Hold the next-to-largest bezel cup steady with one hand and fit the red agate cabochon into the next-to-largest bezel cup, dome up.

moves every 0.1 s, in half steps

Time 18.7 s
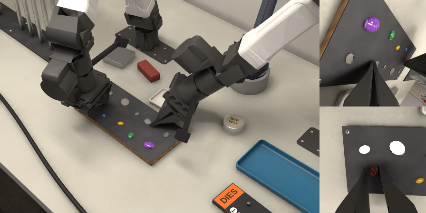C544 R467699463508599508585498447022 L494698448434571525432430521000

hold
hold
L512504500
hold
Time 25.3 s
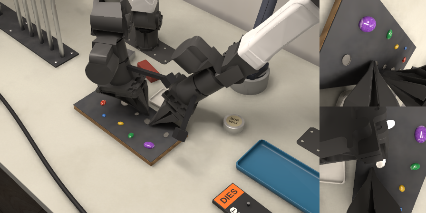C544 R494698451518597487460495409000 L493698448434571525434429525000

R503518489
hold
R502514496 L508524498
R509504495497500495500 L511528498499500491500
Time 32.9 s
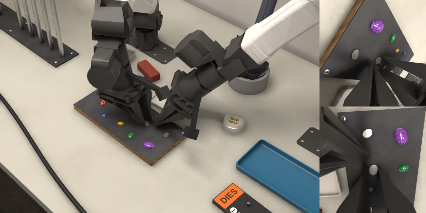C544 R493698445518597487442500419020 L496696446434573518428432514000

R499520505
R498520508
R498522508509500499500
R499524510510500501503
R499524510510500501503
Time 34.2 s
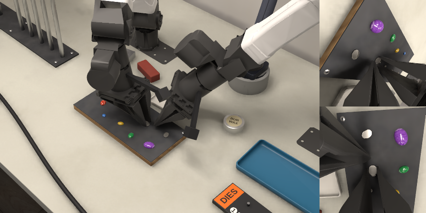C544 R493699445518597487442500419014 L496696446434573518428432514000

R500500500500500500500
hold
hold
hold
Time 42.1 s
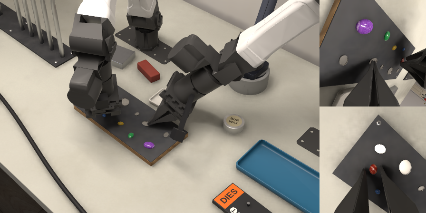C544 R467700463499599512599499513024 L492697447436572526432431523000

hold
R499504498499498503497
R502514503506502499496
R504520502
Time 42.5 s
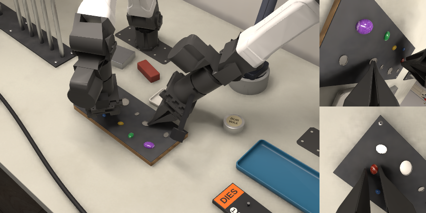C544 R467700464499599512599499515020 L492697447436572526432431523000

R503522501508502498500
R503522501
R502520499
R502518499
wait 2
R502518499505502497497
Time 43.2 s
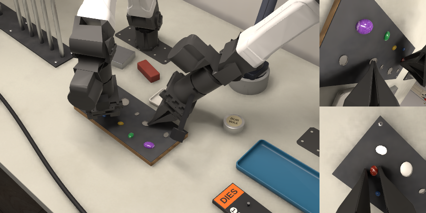C544 R467701464500599514599498514020 L492697446436572526432431523000

hold
hold
R503518498503502498497
hold
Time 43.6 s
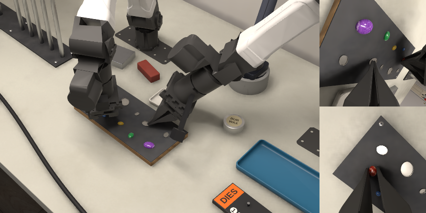C544 R466701464500599514599498514014 L492697446436572526432431523000

R504518500503502498497
hold
R504518500
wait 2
R506488499501512497500
R507460496496524498500
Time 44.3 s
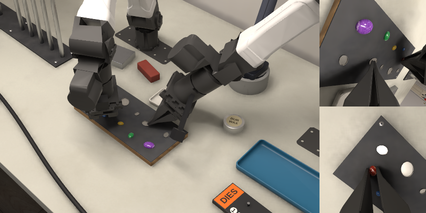C544 R466701464499599514599499514012 L492697446436572526432431523000

R513440490492550498500
R518428480486576496500
R524436465480596498500
R531450458477608497500
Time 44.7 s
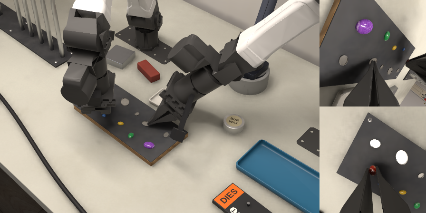C544 R467696462501599512600499496012 L492697446436572526432431523000

R542468466485612495500
R551484477493614492500
R551486477495616491500
R548484474497618490500
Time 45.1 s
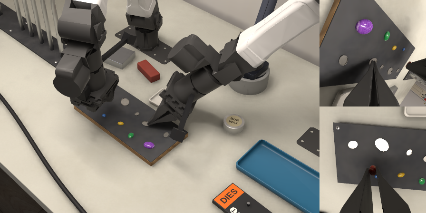C544 R472693459506600505584498446012 L492697446436572526432431523000

R547482473496620489500 L497496502
R543482467494620490500
R542482466496620489500 L497494502497504502500
R541482464496618489500 L497496502493508504500
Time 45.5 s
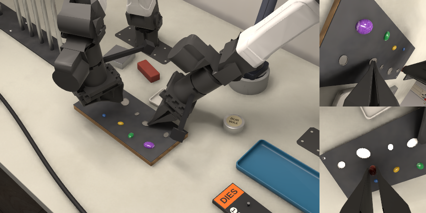C544 R477692457510599503553497415012 L492697447436572526432431523000

R543482463496612486500 L500508500491510501500
R534484466496588489500 L504522500491508496500
L506526499
L506526499494506494500
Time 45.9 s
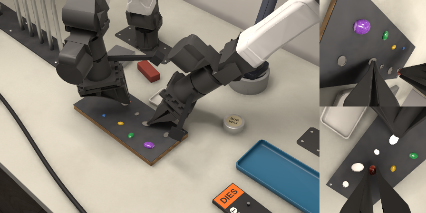C544 R482691454515599498508497400012 L492697447436572526433431526000

R509492483492522495500
hold
hold
hold
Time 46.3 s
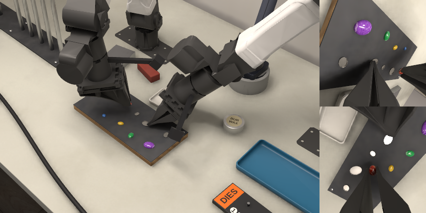C544 R483691453515599497500497400012 L492697447436573526433431527000

R503494494495500499500
R500498500498498501500 L506520499497502495500
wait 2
R499498498498498501500 L504518500
L503510501499502498500
L500500500500500500500
R499498498 L498496501501500502500
L498496501
hold
L498496501
hold
R500498496497508499500
R500500493495526496500
R504504491496548493500
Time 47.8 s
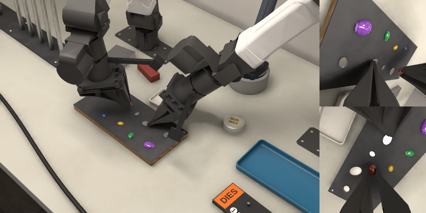C544 R482691453515599497498498400012 L492697447436573526433431527000

R507510489497568490500
R518508480496572489500 L500502500502498499500
R531500466494564490500 L503514501502496496500
R534498452492550491500 L507522500503494494500
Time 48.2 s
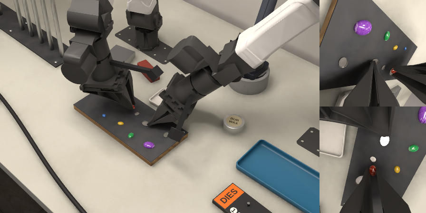C544 R485695453518598496469501405012 L492697447436573526432431527000

R531498442 L509526499504494491500
R527498447492520495500 L511528498
L511528498501496490500
hold
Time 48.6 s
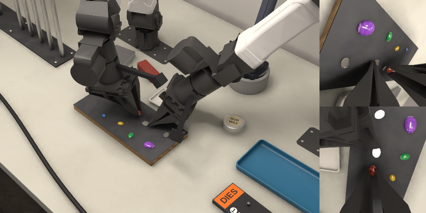C544 R488695449518598493461501408012 L493698447437573526431432526000

hold
R501498474
R499500475495504503500 L512528497499498491500
R496504474495502508500 L516532495498500489500
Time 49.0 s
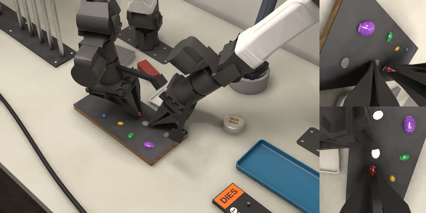C544 R488695449518598493459501409012 L493698447437573526431432525000

R501508469496504509500
R506512466497504511500
R508516463497506511500
R509518460
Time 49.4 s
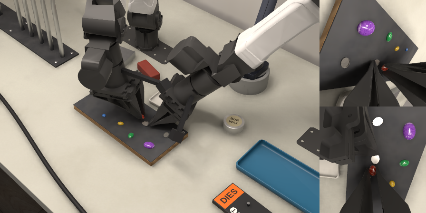C544 R491696447516598494459501409012 L493698447437573526431432525000

R507524473501506509500
R505530488504506507500
R500528493
hold
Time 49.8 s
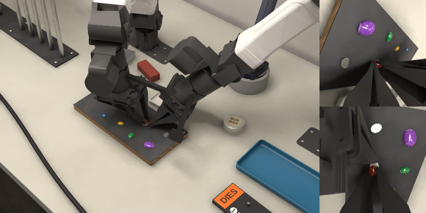C544 R492698446515599495458501409012 L493698447437573526431432525000

hold
R501508490497500502500
R507498484492496502500
R509496481489496502500
R508496479
R508496482489496502500
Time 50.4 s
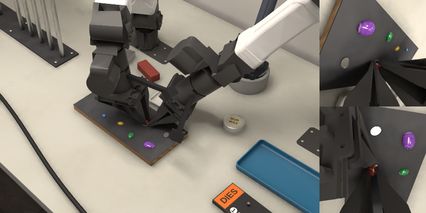C544 R493698445515599493458500409012 L493698447437573526431432525000

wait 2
R502506492500504500500
R500514496504510500500
R499518498506512499500
R499518498507510500500
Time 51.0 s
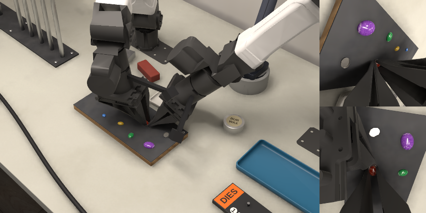C544 R493698445515599493458500409012 L493698447437573526431432525000

hold
hold
R499506498503502501510
R500498496498500501500
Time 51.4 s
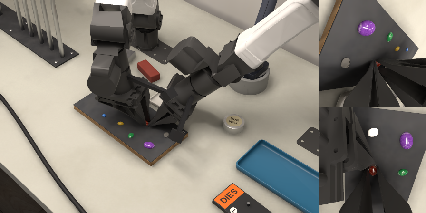C544 R493698445515599493455501410014 L493698447437573526431432525000

R500496496
R500494496
R492490502499500505500
R484484509500500512500
R478484513500500516500
R471484517501500521500
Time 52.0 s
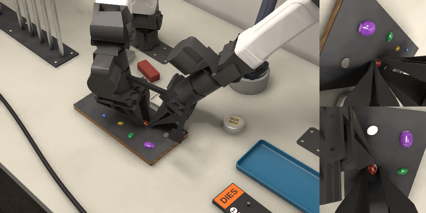C544 R492698445512599494455500411022 L493698447437573526431432525000

R469482518502500522500
R472486519503500521500
R477490520
hold
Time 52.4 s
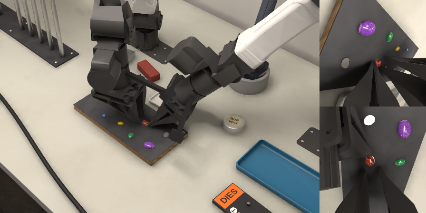C544 R489697446505600495455498411022 L493698447437573526431432525000

hold
hold
hold
R498502513505500501478
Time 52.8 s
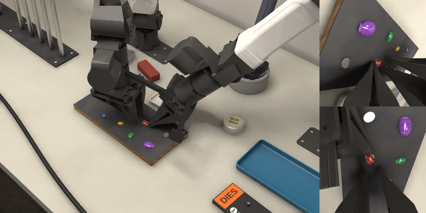C544 R488698447504600495455498411022 L493698447437573526431432525000

R501512513511500498500
R502514515
R502514515511500498500
R501514513511500498500
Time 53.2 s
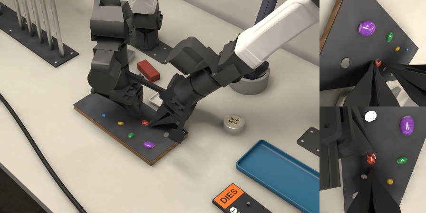C544 R489698447505600496455499411000 L493698447437573526431432525000

hold
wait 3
R504506495501500495500
R510504482495500491500
R513504478494500490500
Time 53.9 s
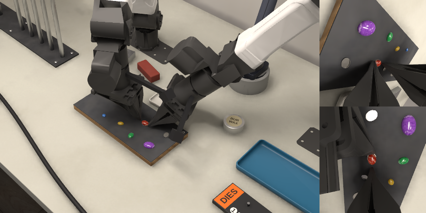C544 R489699448505600497455500411000 L493698447437573526431432525000

R516502479493500488500
R516502479
R514500480492500491500
R515486477488500491500
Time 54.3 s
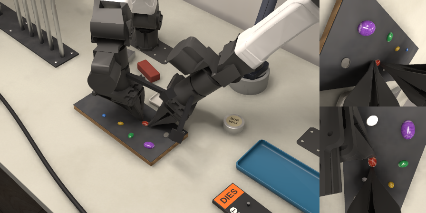C544 R490698447508600496455500411000 L493698447437573526431432525000

R515474475484500489500
R517484478487500489500
R516500484493500488500
R509516499503500494500
R500530516511500498500
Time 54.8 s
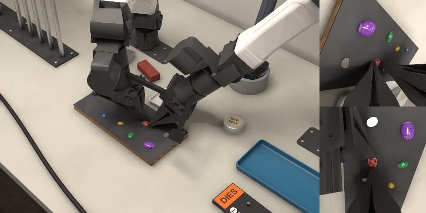C544 R490698446509599495455500411000 L493698447437573526431432525000

R500532519513500499500
R500526516511500498500
R502498503499500498500
R505468492487500498500
R496452493486498496500
R486440499
R479438508
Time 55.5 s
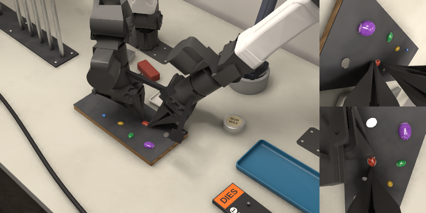C544 R490696446509599493455498411000 L493698447437573526431432525000

R475444512491496493500
R483454510493496492500
hold
hold
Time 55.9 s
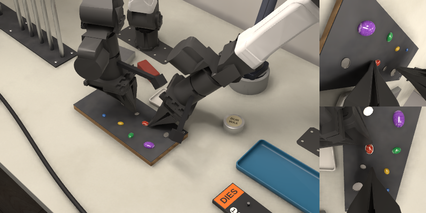C544 R485692448510599491454497411000 L493698447437573526431432525000

hold
R494466501495498499510 L504498500500500500500
R482458506494500501524 L497468502502500508500
R475446512 L498450501
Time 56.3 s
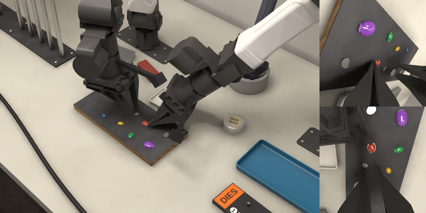C544 R485691449511599492455498411024 L493698447437573526431432526000

R471434517490500499515 L506438499502500508520
R469430523 L532440491501500502500
R470432524494496497506 L558454484500500496536
R478440522 L573462478497500490500
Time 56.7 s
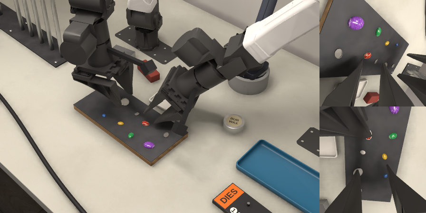C544 R481686451510599490453495412045 L493691447434570527434429525031

R486450520 L580474474497500488507
L576486471
R503470512 L563494472496498486500
L547502477
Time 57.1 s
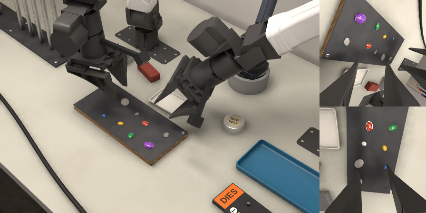C544 R477682454511599491454497411045 L501683444434570526434429524045

hold
hold
L524516490
hold
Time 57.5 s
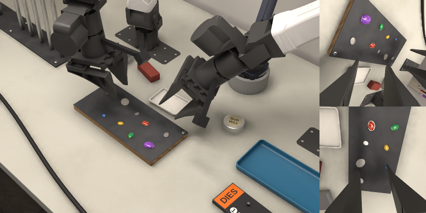C544 R478682454511599491454497411045 L503683443436572526432431525045

hold
hold
hold
hold
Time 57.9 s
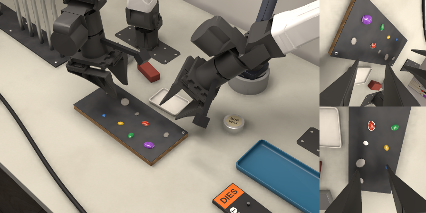C544 R478682454511599491455497411045 L503683443436572525432431525045

hold
hold
hold
hold
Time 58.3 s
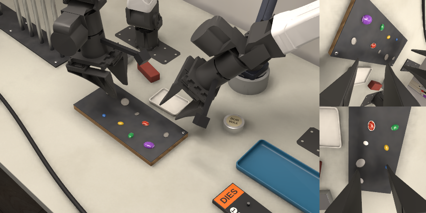C544 R478682454511599491455497411045 L503683443436572525432431525045

done
